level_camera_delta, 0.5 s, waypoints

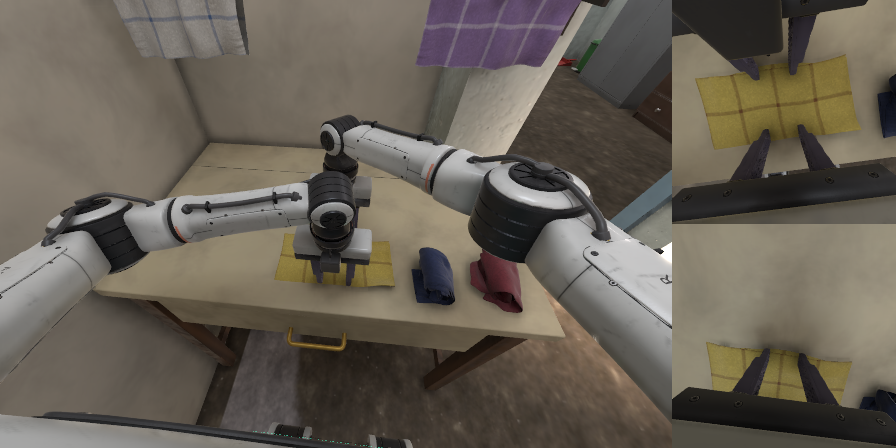R 7 492 390, -1 99 -10, 99 0 -11, 52. L -4 492 277, 1 99 11, 99 0 -10, 51. Base. Head 6 49. Camera 1286, 0 75 66, 100 0 0

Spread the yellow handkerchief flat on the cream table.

R500502501500500500500 L500503500500500500501 B500500500
